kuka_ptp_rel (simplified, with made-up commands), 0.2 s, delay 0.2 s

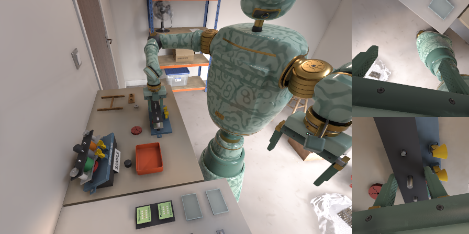R joints 86 57 -98 122 107 -96 -154, 382 -241 984, 0 0 -100, -93 36 0, 48. L joints 72 87 -44 130 159 -140 99, 301 379 1176, 0 0 -100, 0 -100 0, 110. Torso joints 400. Base. Camera 695 433 1528, -43 -65 -63, -84 54 2

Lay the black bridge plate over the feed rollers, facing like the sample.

R: PTP_REL {A1 -0.14, A2 0.36, A3 0.06, A4 0.45, A5 -0.48, A6 0.27, A7 0.01}
R: GRIP(57.6)
L: PTP_REL {A1 0.04, A2 0.05, A3 0.03, A4 0.08, A5 0.07, A6 -0.01, A7 0.06}
